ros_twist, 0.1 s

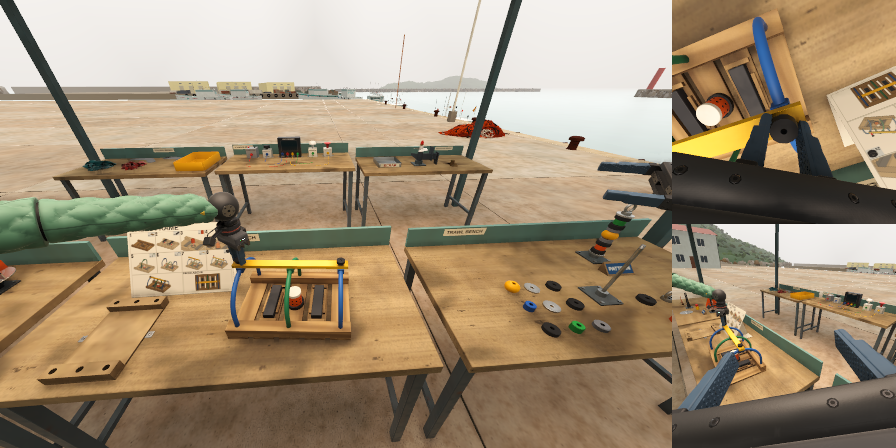R 585 -656 578, 63 77 -7, 76 -60 26, 110. L 784 288 240, 0 0 -100, 60 80 0, 29. Base. Head -4 31. Camera 150 -10 755, 85 -6 -52, -7 -100 0

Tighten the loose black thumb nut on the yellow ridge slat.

right_twist: {linear: {x: 0.000, y: 0.000, z: 0.000}, angular: {x: 0.00, y: 0.00, z: 0.00}}
right_gripper: {position: 0.110}
left_twist: {linear: {x: 0.000, y: 0.000, z: 0.000}, angular: {x: 0.00, y: 0.00, z: 0.00}}
left_gripper: {position: 0.042}
cmd_vel: {linear: {x: 0.000, y: 0.000}, angular: {z: 0.00}}
head: {pan: 0.00, tilt: 0.00}
